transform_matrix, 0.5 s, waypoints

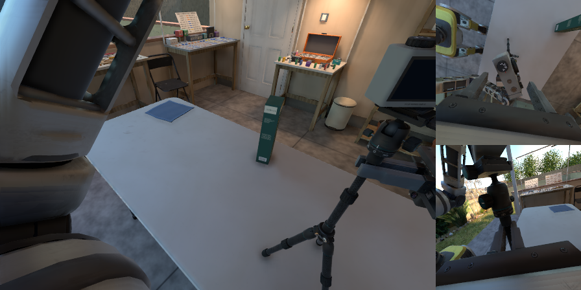R 428 1 410, -28 96 -4, 96 28 0, 12. L 429 -1 607, 0 0 -100, 100 6 0, 84. Base. Camera 108 53 623, 62 49 -61, 62 -79 0
right matrix: -0.012 0.961 -0.276 0.428 0.034 0.277 0.960 0.001 0.999 0.003 -0.036 0.410; gripper: 0.012
left matrix: -0.059 0.998 -0.004 0.429 0.998 0.059 0.004 -0.001 0.004 -0.004 -1.000 0.607; gripper: 0.084
base: 0.000 0.000 0.000

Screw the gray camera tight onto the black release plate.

right matrix: -0.013 0.961 -0.276 0.428 0.035 0.276 0.960 0.001 0.999 0.003 -0.037 0.411; gripper: 0.009
left matrix: -0.607 0.795 -0.001 0.429 0.795 0.607 0.007 0.000 0.006 0.003 -1.000 0.589; gripper: 0.045
